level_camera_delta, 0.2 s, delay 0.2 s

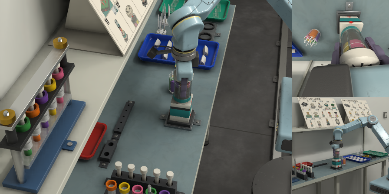R 105 869 1144, 0 100 -1, 0 -1 -100, 56. Camera 1001, 0 63 78, 100 0 0

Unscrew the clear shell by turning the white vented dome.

R498504500500492500490
